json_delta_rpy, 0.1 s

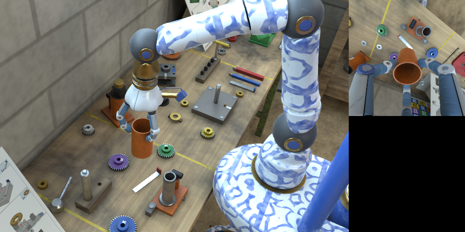R 414 183 233, 1 2 -100, 1 100 2, 51, tips 0 -33 145, 30 17 146, -29 16 145. Base. Camera 66 810 962, 28 -67 -69, -89 -45 7

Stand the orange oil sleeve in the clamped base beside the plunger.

{"arm": {"position": {"x": -21.5, "y": 4.8, "z": 6.7}, "grip": 0.25}}
